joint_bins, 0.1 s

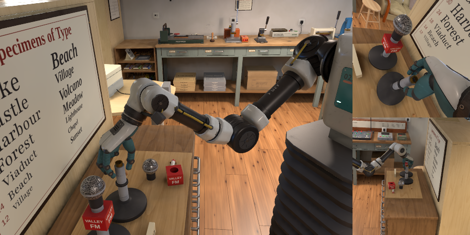R joints 47 0 81 5 -91 -7, 637 -219 150, 0 -1 -100, 99 15 0, 33, tips 15 23 124, 24 70 126, 7 71 126, -10 40 64, -22 40 57. Torso joints 433. Base. Camera 717 385 597, -35 -82 -45, -92 40 -3

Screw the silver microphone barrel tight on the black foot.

137 135 113 157 121 91 59 128 128 128 128 127 128 128 127 128 128 128 128 128 128 128 128 128 128 128
